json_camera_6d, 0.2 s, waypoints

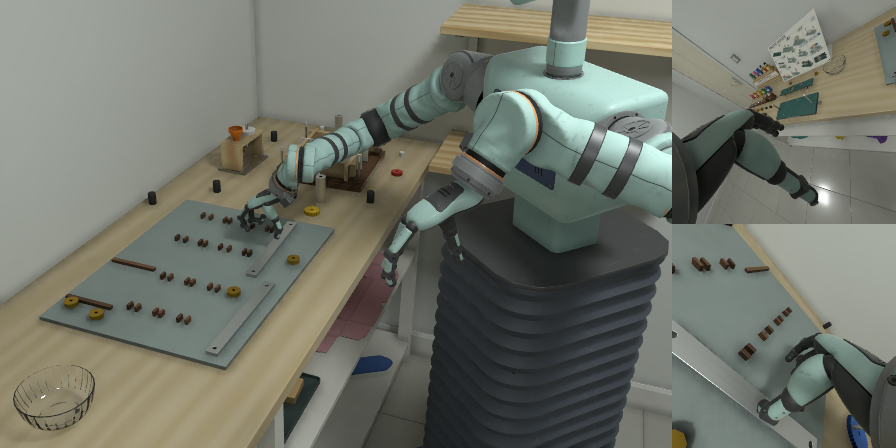R -167 19 1602, 1 88 47, -94 -16 31, 40, tips 13 2 102, 13 73 98, 5 36 63. L 109 52 886, -2 88 48, 91 -19 38, 81, tips 13 10 103, 18 -89 104, 3 -90 105. Base. Camera 828, 2 -88 -48
{"right": {"position": [-0.167, 0.019, 1.602], "rotation": [-0.345, 0.444, -0.827, -0.939, -0.157, 0.307], "gripper": 0.040, "thumb": [0.013, 0.002, 0.102], "index": [0.013, 0.073, 0.098], "middle": [0.005, 0.036, 0.063]}, "left": {"position": [0.109, 0.052, 0.886], "rotation": [-0.420, -0.441, 0.793, 0.907, -0.188, 0.376], "gripper": 0.081, "thumb": [0.013, 0.010, 0.103], "index": [0.018, -0.089, 0.104], "middle": [0.003, -0.090, 0.105]}, "base": [0.000, 0.000, 0.000]}

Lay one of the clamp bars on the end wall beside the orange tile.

{"right": {"position": [-0.161, 0.022, 1.599], "rotation": [-0.336, 0.444, -0.831, -0.942, -0.163, 0.294], "gripper": 0.028, "thumb": [0.013, 0.012, 0.091], "index": [0.013, 0.064, 0.092], "middle": [0.005, 0.036, 0.063]}, "left": {"position": [0.109, 0.052, 0.886], "rotation": [-0.420, -0.441, 0.793, 0.907, -0.188, 0.376], "gripper": 0.081, "thumb": [0.013, 0.010, 0.103], "index": [0.018, -0.089, 0.104], "middle": [0.003, -0.090, 0.105]}, "base": [0.000, 0.000, 0.000]}
